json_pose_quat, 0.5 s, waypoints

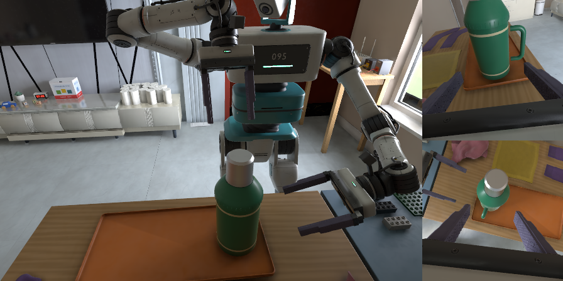R 432 -186 349, 43 6 -90, 15 -99 0, 92. L 529 -22 125, -1 -93 -37, -100 1 0, 128. Base. Camera 958 -239 608, -85 0 -53, 2 100 -3
{"right": {"position": [0.432, -0.186, 0.349], "rotation": [0.015, -0.972, -0.071, -0.224], "gripper": 0.092}, "left": {"position": [0.529, -0.022, 0.125], "rotation": [0.399, 0.582, -0.589, 0.393], "gripper": 0.128}, "base": [0.000, 0.000, 0.000]}

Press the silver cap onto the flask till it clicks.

{"right": {"position": [0.415, -0.188, 0.351], "rotation": [0.015, -0.973, -0.070, -0.220]}, "left": {"position": [0.530, -0.022, 0.124]}}
